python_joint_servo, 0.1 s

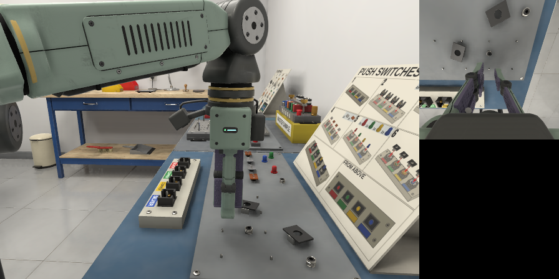R joints 80 101 -76 107 -74 100 -135, 642 -192 54, -1 1 -100, -27 -96 0, 22. Torso joints 591. Base. Camera 541 -551 246, 19 95 -25, 98 -20 0
arm.servo_j([1.396, 1.767, -1.327, 1.872, -1.297, 1.745, -2.348])
arm.gripper.move(0.022)
torso.move(0.591)
base.move(0.000, 0.000, 0.000)

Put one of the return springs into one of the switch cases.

arm.servo_j([1.332, 1.752, -1.380, 1.670, -1.369, 1.742, -2.500])
